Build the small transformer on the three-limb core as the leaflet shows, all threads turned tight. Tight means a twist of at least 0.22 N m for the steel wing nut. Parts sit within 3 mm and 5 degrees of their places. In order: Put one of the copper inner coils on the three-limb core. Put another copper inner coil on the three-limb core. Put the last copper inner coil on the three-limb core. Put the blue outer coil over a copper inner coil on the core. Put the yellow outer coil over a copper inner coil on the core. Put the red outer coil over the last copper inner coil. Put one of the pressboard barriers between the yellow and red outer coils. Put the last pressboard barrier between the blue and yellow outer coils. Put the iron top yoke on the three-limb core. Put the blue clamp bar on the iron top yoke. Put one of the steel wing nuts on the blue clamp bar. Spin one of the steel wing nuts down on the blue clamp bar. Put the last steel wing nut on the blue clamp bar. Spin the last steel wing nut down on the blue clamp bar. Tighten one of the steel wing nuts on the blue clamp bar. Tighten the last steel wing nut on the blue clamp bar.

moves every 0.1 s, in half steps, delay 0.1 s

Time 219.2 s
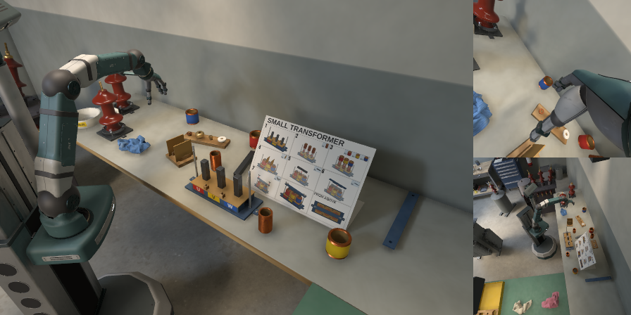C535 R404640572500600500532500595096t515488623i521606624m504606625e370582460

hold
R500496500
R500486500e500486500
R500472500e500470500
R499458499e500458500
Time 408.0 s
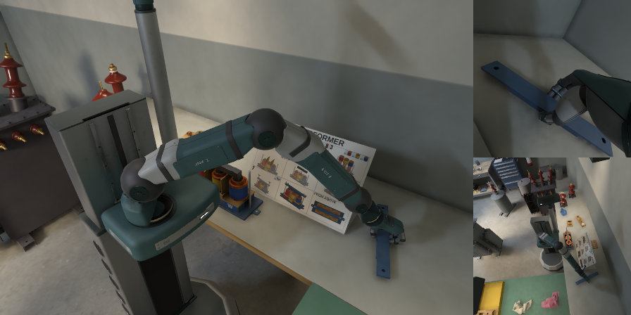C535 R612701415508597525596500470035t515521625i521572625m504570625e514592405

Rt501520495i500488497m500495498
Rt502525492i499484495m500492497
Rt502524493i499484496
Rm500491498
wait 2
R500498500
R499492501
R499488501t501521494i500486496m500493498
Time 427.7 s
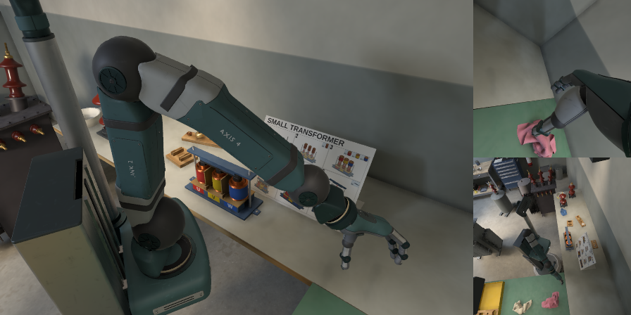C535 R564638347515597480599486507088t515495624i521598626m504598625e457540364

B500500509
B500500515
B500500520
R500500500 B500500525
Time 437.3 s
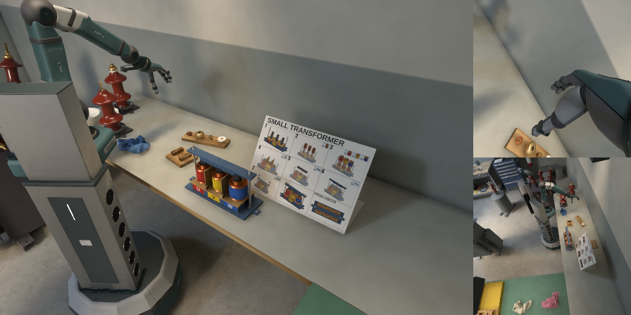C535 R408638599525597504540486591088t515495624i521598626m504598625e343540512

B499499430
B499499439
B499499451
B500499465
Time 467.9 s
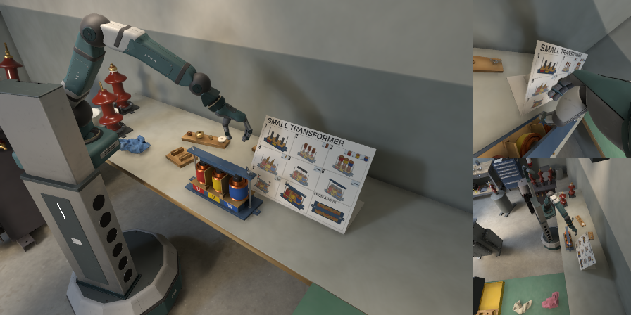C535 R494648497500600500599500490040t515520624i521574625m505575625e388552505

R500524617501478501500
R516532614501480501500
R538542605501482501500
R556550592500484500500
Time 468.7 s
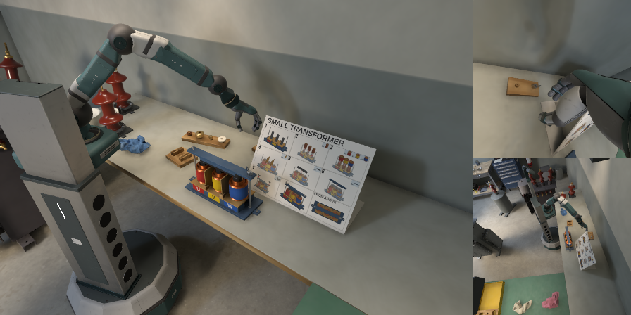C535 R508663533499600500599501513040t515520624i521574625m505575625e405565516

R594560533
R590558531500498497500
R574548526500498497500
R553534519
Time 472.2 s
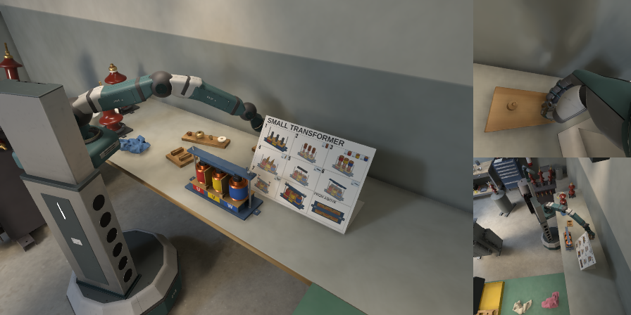C535 R534695542500600500599500516017t515530624i521563625m504562625e426606521

Rt500504500m500496500
Rt500504500i500496500m500496500
Rt499499500i500496500m500501500
Ri500496500m500501500
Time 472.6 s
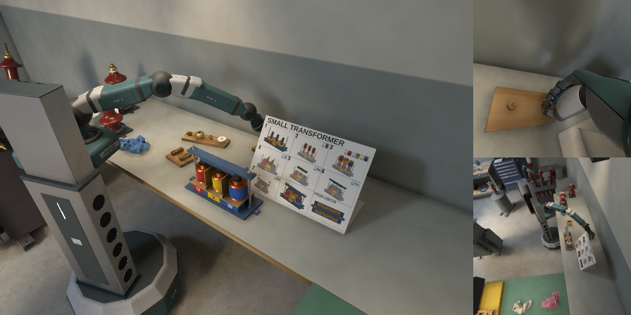C535 R534695542500600500599500516011t516533624i521560625m504559625e426606521

Rt500503500i500500499m500499500
Rt501509498i500498499m500496499
Rt501510497
Rt501507498
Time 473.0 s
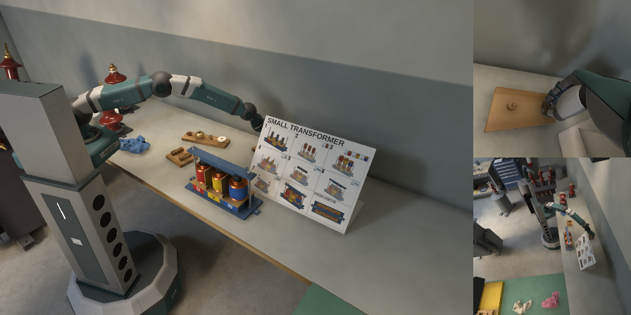C535 R534695542500600500599500516009t516534625i521558625m504559626e426606521

Rt500507498i499496499
Rt500508498i499494498m501496498
hold
Rt500509497m501495498
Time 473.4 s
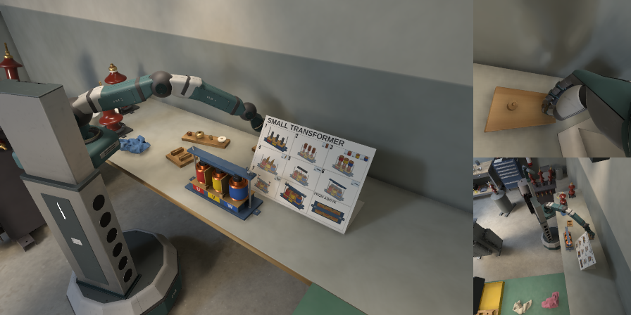C535 R534695542500600500599500516009t516535624i521558625m504559625e426606521

hold
R500490500t500510497
R499472499
R485456487500502500500m500495498
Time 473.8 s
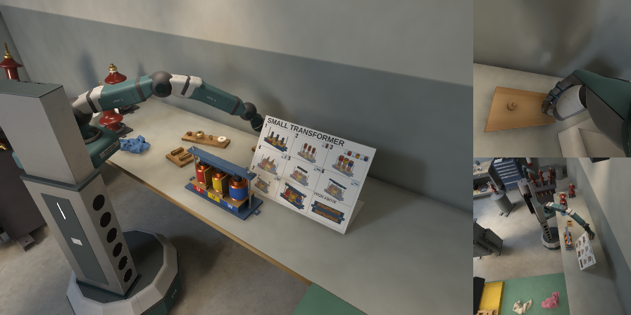C535 R534695542500600500599500516008t516535624i521558625m504559625e426606521

R459450465500504500500i500494498
R437448447500506500500t501511497
R424452440500508500500
R420456438500508500500t501512496i499493498m500494498
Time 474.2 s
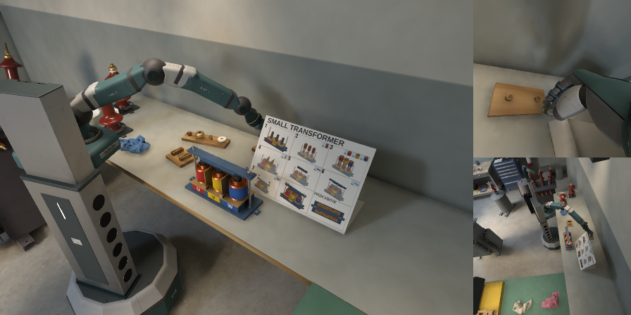C535 R527685536501600500599499513008t516535624i521558625m504559625e421590519

R420458438500508503500
R417458441500508503500
R416458442500510503500
R414456443500510503500
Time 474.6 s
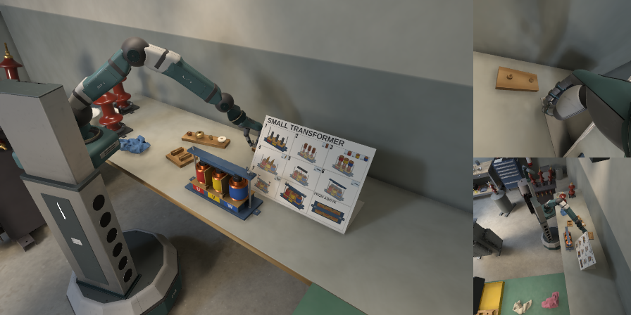C535 R510676524501600500600499507008t516536624i521558625m504559626e410571513

R413456445499508501500
R411456449499508501500
R408456452500510503500
R410456453500510503500
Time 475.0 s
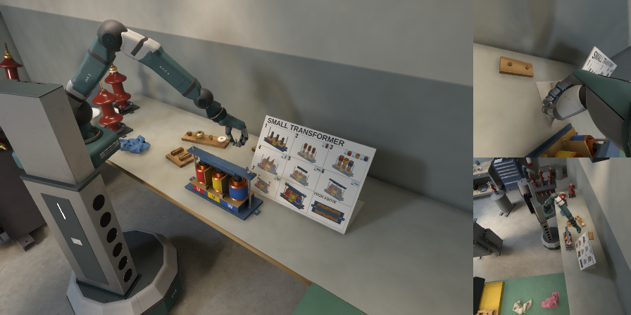C535 R489666512501600500600499500008t516536624i521558625m503559626e392554508

R408456455499510501500
R407456459499510501500
R404454461500510503500
R406454464500510503500
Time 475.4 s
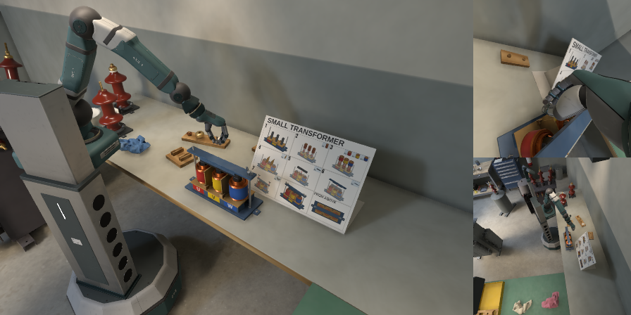C535 R473658505501600500600499494008t516536624i521558625m503559626e378547506

R406456467499510501500
R424476475499508501500
R454508486
R485524492
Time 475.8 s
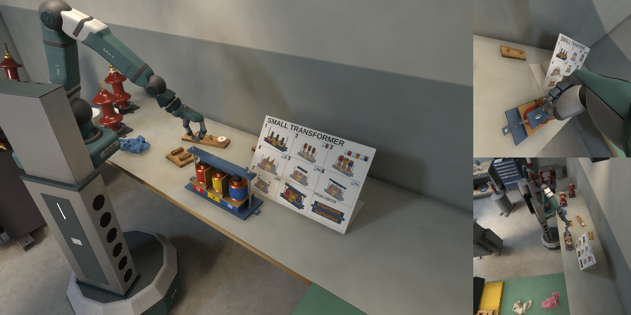C535 R454650499501600500599499487008t516536624i521558625m503559626e358541507

R499516496
hold
Rt500511496m501494497
R500500500
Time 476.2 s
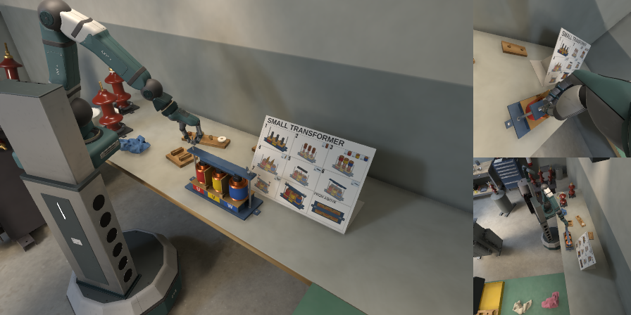C535 R452653498500600500599500487008t516536624i521558625m503559626e358541506

hold
hold
hold
R500508500
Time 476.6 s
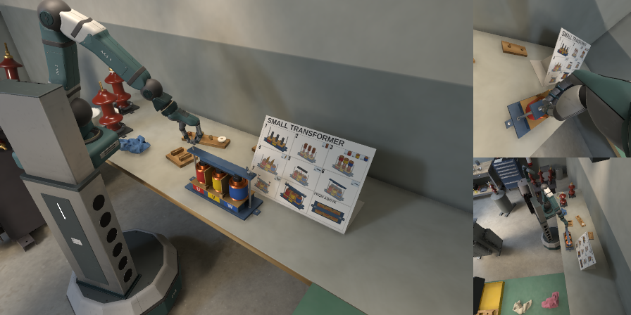C535 R452653498500600500599500487008t516535624i521557625m504558625e358541506

R500516500
R500520500
R501516501
R501512501
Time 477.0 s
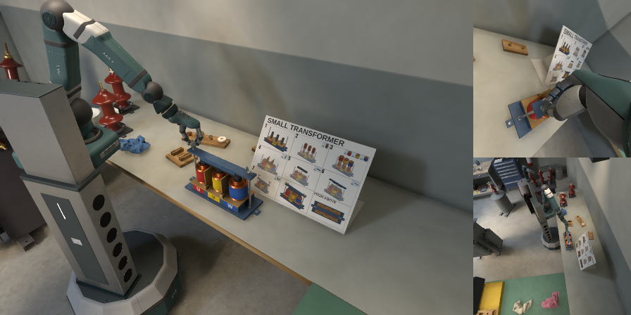C535 R452656498500600500599500487008t516535624i521557625m504558625e360542506

R500510500
hold
hold
hold
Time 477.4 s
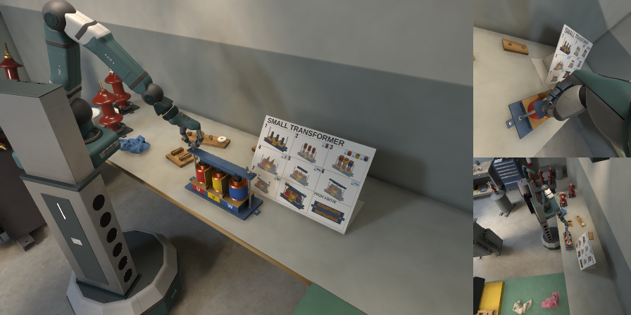C535 R452658498500600500599500487008t516535624i521557625m504558625e362542506

R500502500
R503500500
R501502499
R499502496500502500500
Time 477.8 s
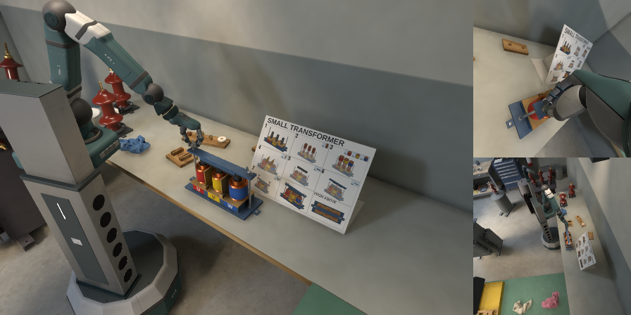C535 R452657498500600500599500487008t516535624i521557625m504558625e362542506

R497502497
R496502498
R496502501
R497502503500498500500
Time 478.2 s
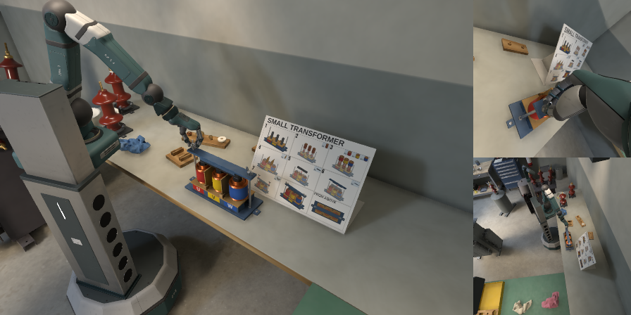C535 R452658498500600500599500486008t516535624i521558625m504558625e362542506

R500502503
R501500501t499511497i500492497
R503500500
R503500497
